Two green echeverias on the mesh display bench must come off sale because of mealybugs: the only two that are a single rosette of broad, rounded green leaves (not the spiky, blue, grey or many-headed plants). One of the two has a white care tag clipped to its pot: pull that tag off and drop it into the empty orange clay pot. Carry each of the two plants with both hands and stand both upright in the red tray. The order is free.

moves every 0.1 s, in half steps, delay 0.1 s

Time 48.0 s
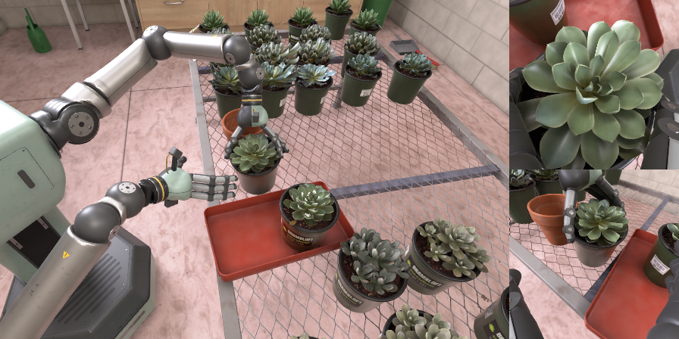C548 R477649382563537568576484437126t500406633i523592635m500592635r477592635e395655277 L506661414505581442400504496126t500580642i523420642m500399630r477409635e431609480

R513508508505498497500m500499501r500499501 L500504500t500501500
R514508511505498495500t500502501i500499501 L503490505500500500500i500500499r500500499
R515508509505498495500 L505482507t500501500i500500499r500500499
R514508511505498495500t500502501m500499501r500499501 L509484510t500502498i500497497r500497498
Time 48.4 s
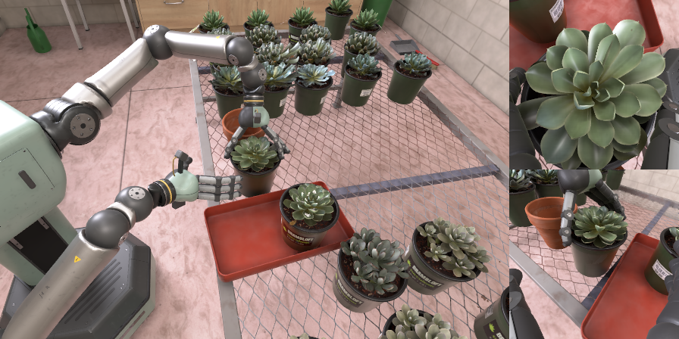C548 R481651384563534570577484438126t500407634i523591635m500591635r477591635e395658278 L507662414504581442400502496126t500582641i523418642m500397629r477408635e431608479

R516510511507498495500t500503502m500498501r500499501 L510488512502500502500t500509493i500490494r500492496
R516512511507498495500t500499500i500499501r500498501 L512492512t500518485i500483490r500490494
R516512511505498495500t500501500i500498501m500498501r500498501 L510492514498500502500t500518486
R514508511505498495500t500506504i500495503m500496503r500495503 L503492517494498501500t500511491i500491494
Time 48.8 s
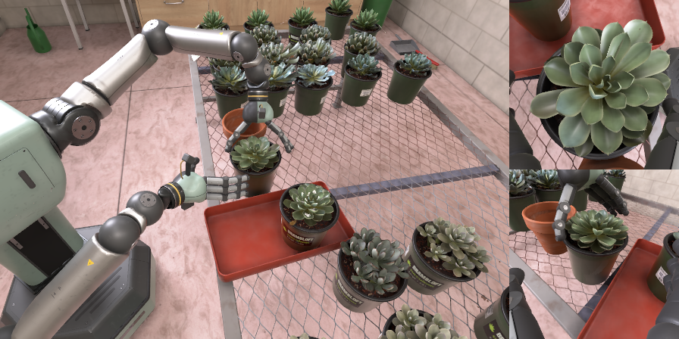C548 R485653387563528572578484439126t500408634i523590636m500590636r477590636e394661281 L510660417503582442400501496126t500593632i523406634m500397629r477400630e432603476

R514508511505498495500t500501501i500499501m500501500r500501500 L500492526488494500500t500504497r500499500e490512512
R514510511505498495500t500504503i500498502m500499501r500498501 L496492534484492499500r500501501e480522523
R514510511507498495500t500498499i500501500m500501500r500501500 L494494537482492499500e477530527
R514510511507498495500t500499500 L492496535480492499500e473526526
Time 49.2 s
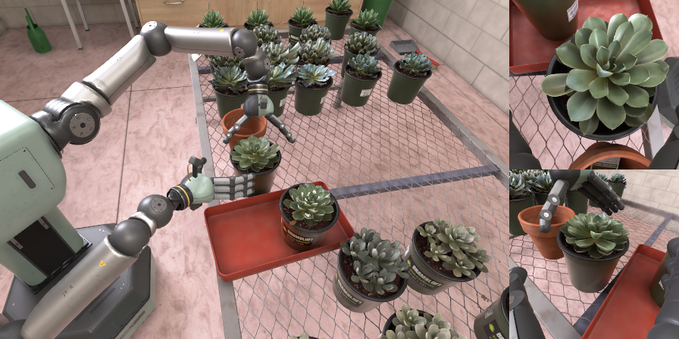C548 R489655389563523574578483440126t500411637i523588638m500589637r477588638e394664283 L511658423506575435400501492126t500601627i523400630m500397629r477399630e430605479

R513508508505498497500 L493496531484492497500
R509504506503498496500m500499500 L492496523488494498500
R504502503 L494498511
hold
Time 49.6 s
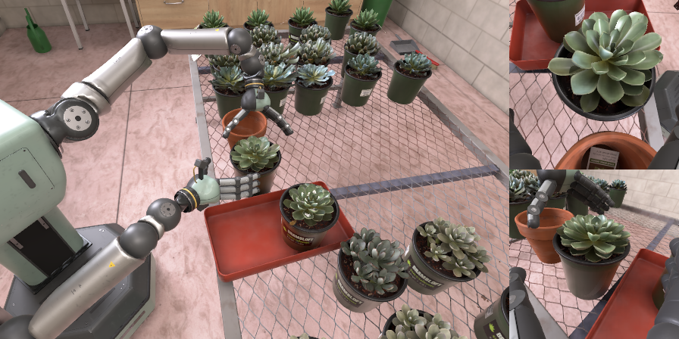C548 R492657391562519576579483441126t500410636i523588638m500588638r477589638e394666286 L510657429510567427401500486126t500601627i523400630m500397629r477400630e424611484

R498498500 L496498499500500500500
L496498499
hold
Lm500502501
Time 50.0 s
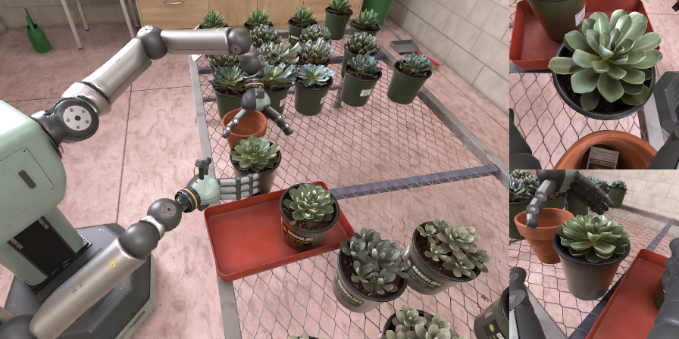C548 R492657391562519576579483440126t500410636i523588638m500588638r477589638e394666286 L510657429510567427401500486126t500601627i523400630m500397629r477400630e424611485

hold
L498498500
hold
L498500500
hold
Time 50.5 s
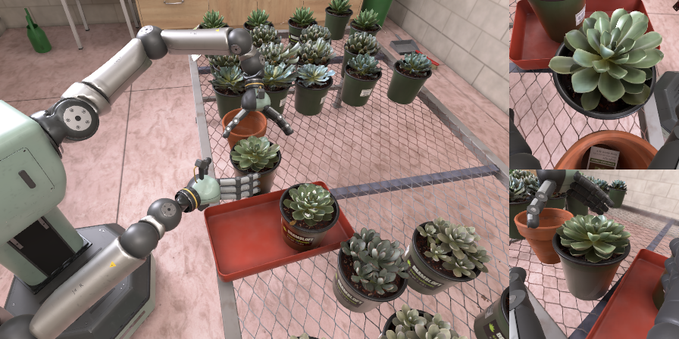C548 R492657391562519576579483440126t500410636i523588638m500588638r477589638e394666286 L510657429510567427401500486126t500601627i523400630m500400630r477400630e424611484

hold
hold
R503510507499502506500t500504503i500496503m500497502r500495503 L495504495500502500500t500496503i500504502m500503501r500503501
R510522516498502514500t500506503i500497501m500499500r500497501e513484520 L491512492500506500500t500495505i500506504m500507504r500507504
R514532525497504520500t500513506i500493503m500496502r500493503 L489518492500508500500i500506503m500505503r500505502
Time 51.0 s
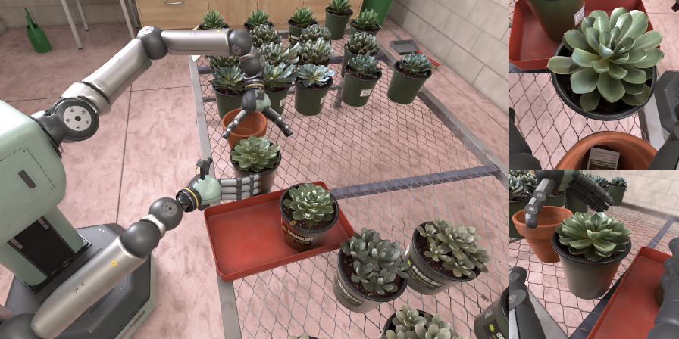C548 R492659392562521576578484440126t500410637i523588638m500588638r477588638e395666287 L510658429510567427401500487126t500600627i523401631m500400631r477401631e425611484

R516540527496504524500t500502501i500498501m500499501r500498501 L488522490500510500500t500495504i500505503m500506503r500506503
R517542529496504524500t500502501i500499501m500501500 L488522490500508500500t500498502i500499500m500501500r500501500
R520536528497504520500t500509505i500496503m500497502r500497502 L491520490500506498500t500492505i500502502m500504502r500503502
R518526527496504512500t500521508i500489504m500491504r500491504 L495516493t500498501i500501500m500501501
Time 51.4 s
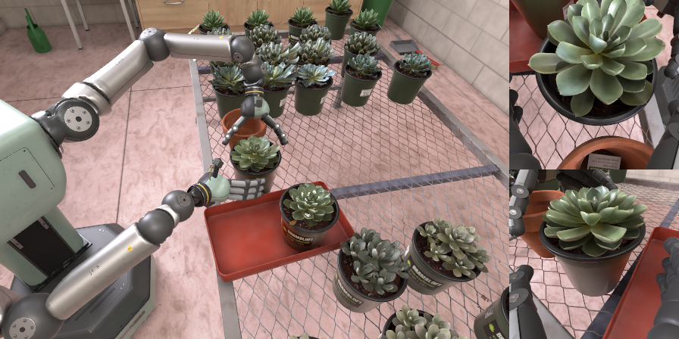C548 R497668398559534573578497438126t500417640i523583641m500586639r477584640e398662296 L508664427505567426400500494126t500595632i523406634m500407634r477408634e426612484

R516518527497502506500t500519507i500490504m500490504r500491504 L495514493t500495503i500501500m500503502
R514510523t500490495i500505498m500502500r500503499e511478530 L495512495t500489507i500503502m500506504r500506504
R512506516500500502500r500507497e507478519 L496508497t500501500i500502502m500501501r500500501
Rm500505498 L498504498t500498502i500503502m500502502r500502502
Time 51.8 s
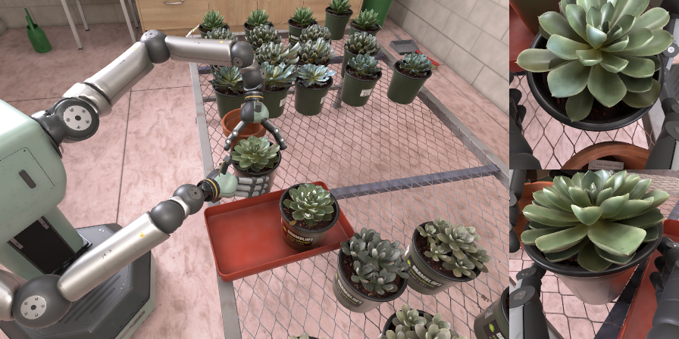C548 R501673404558538572578500437126t500427645i523579643m500581642r477579643e401658303 L508667426504567426400501495126t500587637i523409636m500412637r477412637e426614484

Lt500505497i500501500m500498499r500498499
L496498499r500499499
Rt500507505i500497502m500499501r500500501 Lt500499501i500502502m500502502r500503502
Rt500511506i500493504m500495504r500496503 Lt500494504i500506504m500506504r500507504
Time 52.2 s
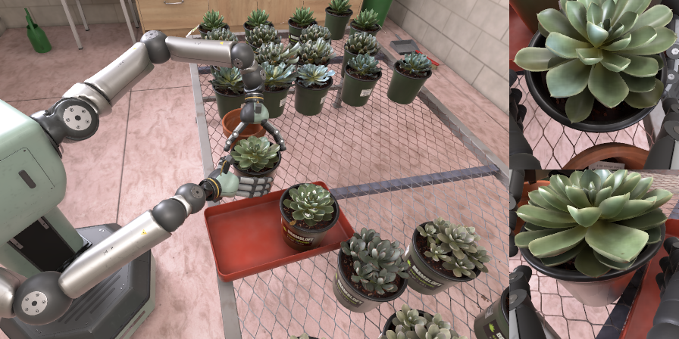C548 R501673404558538572578500437126t500415639i523584641m500584641r477584640e402657305 L508668426504567426400501495126t500590636i523411637m500411637r477411637e426614484

Rt500513505i500490505m500492505r500492505 Lt500490507i500509507m500510507r500510507
Rt500513502i500489504m500489505r500490505 Lt500488507i500511507m500511507r500511507
Rt500506501i500488502m500488503r500489504 Lt500487506i500512506m500512506r500511506
Rt500501500i500490501m500489502r500488502 Lt500488504i500512504m500512504r500512504
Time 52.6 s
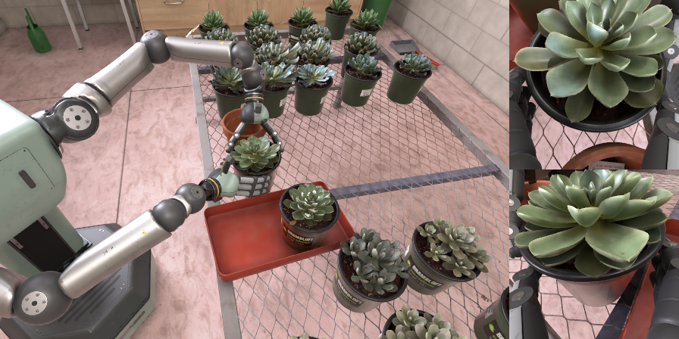C548 R501673404558538572578500437126t500430645i523573646m500575646r477576645e402657305 L508667426504567426400501495126t500581642i523419643m500421644r477421644e426614484

Rt500497500i500500501m500490501r500490501 Li500501500m500512502r500512502
R496496501t500499500m500491500r500490500 Lt500497501i500498499m500510500r500510500
Rt500504500m500491500r500491500 Lt500501500i500497499m500510500r500509500
Rt500508500m500501500r500496500 Lt500509497m500502500r500501500
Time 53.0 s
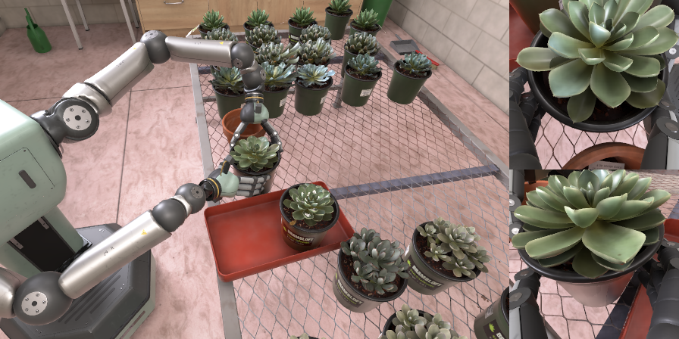C548 R501673404558538572578501437116t500429645i523573646m500563647r477562647e402657305 L508667426504567426400501495119t500572645i523420643m500435647r477436647e426614484

Rt500511500r500496500 Lt500498502i500504502m500503502r500502501
Rt500505501i500497501m500496501r500498500 Lt500484505i500510504m500509503r500508502
Rt500512504i500490503m500486502r500493501 Lt500473507i500515505m500514503r500514503
Rt500523505i500483505m500479502r500488502 Li500514505m500514502
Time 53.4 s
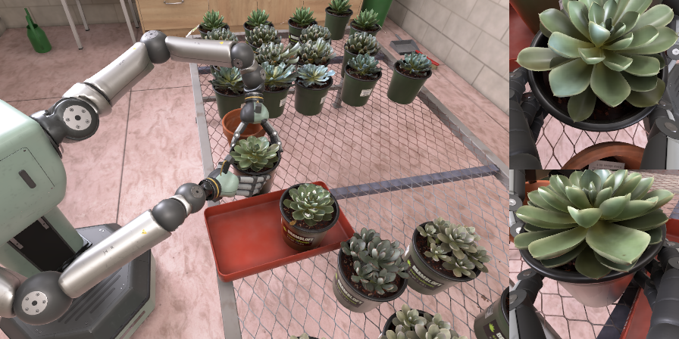C548 R501673404558538572578500437113t500433645i523573647m500564647r477557647e402657305 L508667426504567426400501495115t500570646i523422644m500437648r477442648e426614484

Rt500528504i500483504m500480502r500487501 Lt500475506i500519507m500520501r500511500
Rt500530502i500483503m500479501r500488500 Li500520507r500508499
Lt500475505i500522507m500521501
hold
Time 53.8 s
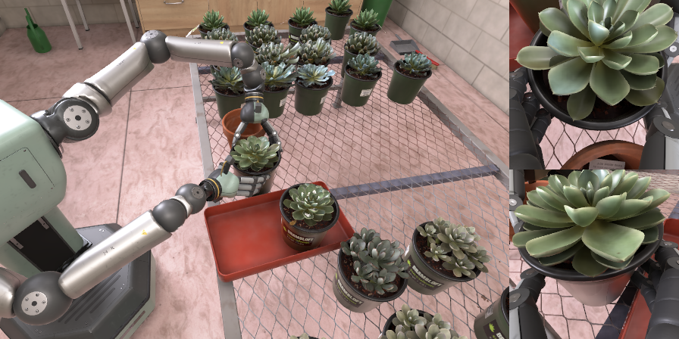C548 R502673404558538572578501437109t500434646i523570648m500561647r477553648e402657304 L508667426504567426400501495112t500567648i523422645m500438647r477451649e426614484

Rt500530502i500484503 Lr500503500
L495496493500500502500
R499498508 L494496489
R502496512e502488511 L492496485
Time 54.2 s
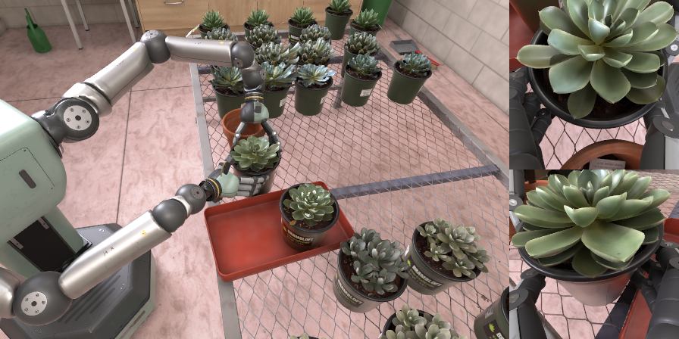C548 R501673404558538572578501437109t500434646i523569647m500561647r477553647e402657304 L508668427504567426400501495109t500566648i523423645m500440647r477453648e426614484

R500490514e506482511 L492490485
R500480512 L492482485t500476504i500519506m500517501r500504500
R500462512 L492462487
R498440514 L490444488
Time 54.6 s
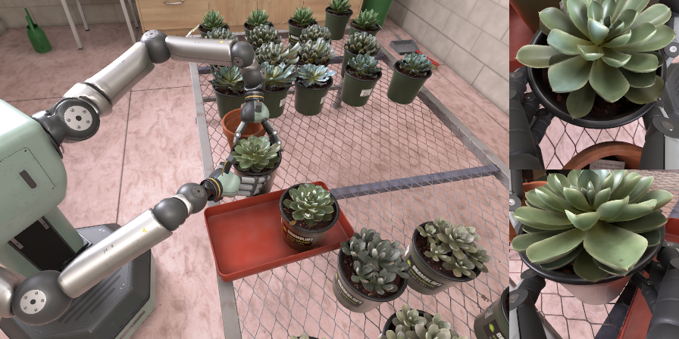C548 R502672403557539572578502437109t500435646i523570647m500561646r477553647e402655304 L508666426504568427400501495109t500565648i523422644m500438646r477452648e426614484

R496426513 L490430488
R496422513e510454512 L492424488
R498428514i500482504e510450512 L492432488
R498444514e508454512 L492448488
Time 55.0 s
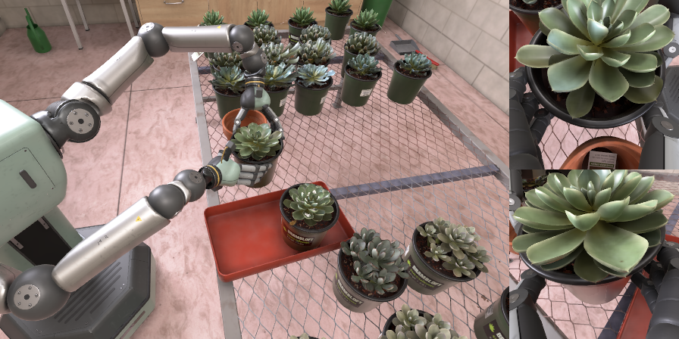C548 R502658404557539572578502437109t500435646i523570646m500562646r477553647e404648304 L508652426505568427400501495109t500565649i523422644m500438646r477451648e426608482

R498464514 L492468488
L492484488
hold
Ri500483504m500481502r500488501
R494488509 L490492486
